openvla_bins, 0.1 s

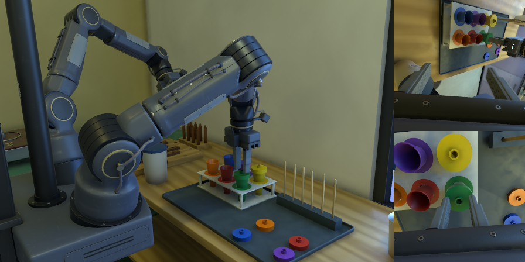R 139 111 1237, 3 96 28, 58 21 -79, 30. L -59 -81 1436, 41 86 -29, 42 -46 -78, 91. Base. Camera 1380, -4 -96 -28

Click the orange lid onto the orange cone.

132 130 114 128 128 128 70 128 128 128 128 128 128 211 128 128 128
